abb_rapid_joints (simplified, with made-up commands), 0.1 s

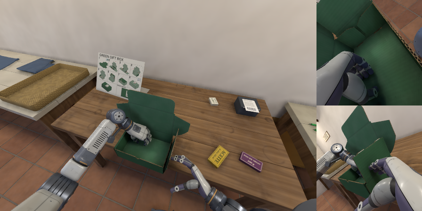R joints -47 37 -17 130 3 12 75, 275 -91 99, 28 92 -29, 94 -21 26, 96, tips 15 -10 124, 22 102 125, 4 104 125, -12 105 122, -28 102 103. L joints 31 17 -37 88 67 -89 -73, 474 40 17, 6 -3 -100, 35 93 -1, 30, tips 16 -23 124, 21 -68 125, 4 -68 125, -13 -69 122, -28 -71 109. Torso joints 705. Base. Head -7 45. Camera 126 -10 640, 71 -9 -70, -12 -99 0
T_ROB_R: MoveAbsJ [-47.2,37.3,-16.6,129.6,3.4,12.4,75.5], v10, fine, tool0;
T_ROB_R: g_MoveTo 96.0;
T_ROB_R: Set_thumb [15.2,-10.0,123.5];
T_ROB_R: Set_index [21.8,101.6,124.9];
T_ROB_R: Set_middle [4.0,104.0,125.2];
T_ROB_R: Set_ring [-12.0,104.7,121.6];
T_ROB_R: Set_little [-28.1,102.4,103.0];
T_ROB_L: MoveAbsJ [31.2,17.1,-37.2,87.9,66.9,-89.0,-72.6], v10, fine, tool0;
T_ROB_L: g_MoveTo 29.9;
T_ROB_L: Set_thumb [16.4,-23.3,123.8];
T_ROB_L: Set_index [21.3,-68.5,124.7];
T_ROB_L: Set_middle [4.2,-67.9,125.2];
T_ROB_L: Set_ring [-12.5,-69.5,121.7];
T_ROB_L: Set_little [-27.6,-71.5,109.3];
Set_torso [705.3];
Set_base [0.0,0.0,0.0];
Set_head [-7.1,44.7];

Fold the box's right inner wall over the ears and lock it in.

T_ROB_R: MoveAbsJ [-43.5,40.5,-17.0,132.4,0.4,7.9,72.7], v150, fine, tool0;
T_ROB_R: Set_thumb [15.1,-10.2,123.6];
T_ROB_R: Set_index [22.3,99.6,125.5];
T_ROB_R: Set_middle [4.0,103.1,125.2];
T_ROB_R: Set_ring [-12.1,103.7,121.6];
T_ROB_R: Set_little [-28.1,102.2,103.3];
T_ROB_L: MoveAbsJ [30.6,16.9,-37.3,85.5,66.9,-87.7,-74.7], v100, fine, tool0;
T_ROB_L: g_MoveTo 14.9;
T_ROB_L: Set_thumb [15.1,-27.1,123.8];
T_ROB_L: Set_index [21.0,-67.3,124.8];
T_ROB_L: Set_middle [4.1,-68.5,125.3];
T_ROB_L: Set_ring [-12.5,-69.9,121.7];
T_ROB_L: Set_little [-27.6,-72.1,109.3];
Set_torso [704.2];
